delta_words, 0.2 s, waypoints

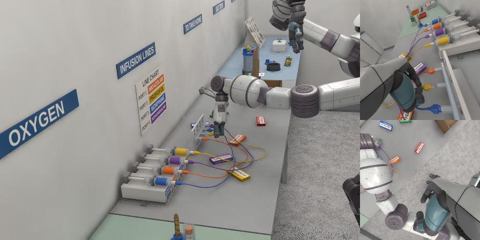R 506 419 1806, -3 50 -87, 14 86 49, 16, tips 24 33 133, 26 83 135, 9 55 93. L 120 833 1810, -12 98 13, -6 -14 99, 0, tips 24 -47 133, 28 -66 136, 9 -55 83. Base. Camera 907, -3 38 93, 100 7 0

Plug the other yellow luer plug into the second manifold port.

R right 0 close 1t500500500i500500500m500500500 L left 1 down 1 away 1 ccw 2 tipleft 1t500496499i500503498m499500499 B500500500
